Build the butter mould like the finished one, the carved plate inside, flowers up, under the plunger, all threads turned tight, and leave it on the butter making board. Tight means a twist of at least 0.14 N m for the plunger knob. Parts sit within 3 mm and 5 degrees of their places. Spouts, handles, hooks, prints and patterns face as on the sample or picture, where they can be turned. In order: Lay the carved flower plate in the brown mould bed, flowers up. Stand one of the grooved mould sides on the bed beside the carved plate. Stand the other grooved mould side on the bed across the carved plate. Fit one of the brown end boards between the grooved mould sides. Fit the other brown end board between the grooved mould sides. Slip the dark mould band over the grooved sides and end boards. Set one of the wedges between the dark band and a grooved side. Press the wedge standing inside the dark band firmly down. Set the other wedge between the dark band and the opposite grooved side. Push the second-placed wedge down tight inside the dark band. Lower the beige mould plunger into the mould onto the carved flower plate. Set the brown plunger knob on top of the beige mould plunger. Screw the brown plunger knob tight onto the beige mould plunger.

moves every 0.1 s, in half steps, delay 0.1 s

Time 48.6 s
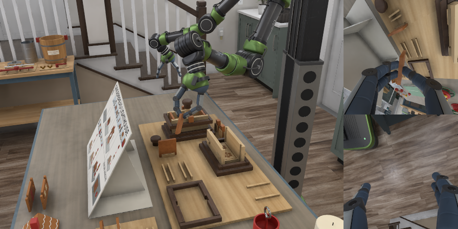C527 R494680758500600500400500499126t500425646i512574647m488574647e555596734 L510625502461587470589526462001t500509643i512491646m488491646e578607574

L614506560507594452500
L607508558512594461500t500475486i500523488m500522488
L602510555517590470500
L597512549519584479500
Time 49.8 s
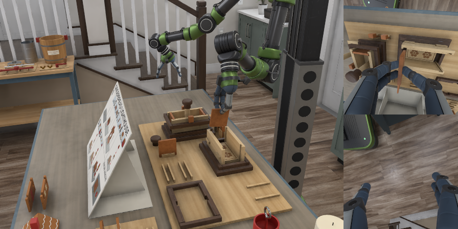C527 R494680758500600500400500499126t500425646i512574647m488574647e554596734 L544631520484598511522514403001t500509644i512491646m488491645e600618585

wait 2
L504500502
L504504502499500498500
L505506503
L504508502
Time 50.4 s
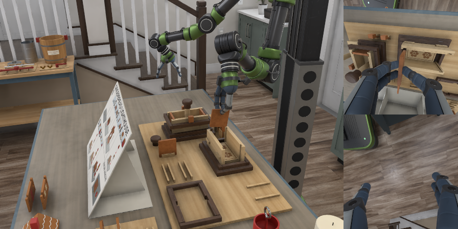C527 R494680758500600500400500499126t500425646i512574647m488574647e554596734 L544632520484598511522514403001t500509644i512491646m488491645e600618586

L504508502
L503508500
L506508500
L506508500
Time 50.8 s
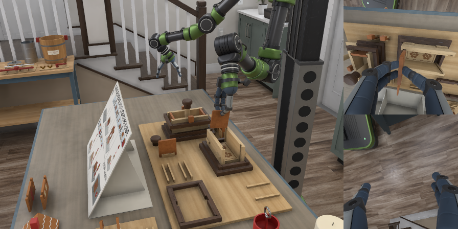C527 R494680758500600500400500499126t500425646i512574647m488574647e554596734 L544633520484598510522513403001t500509644i512491646m488491645e601618586

L506508500
L504508502
L501510502
L500510500500500497500
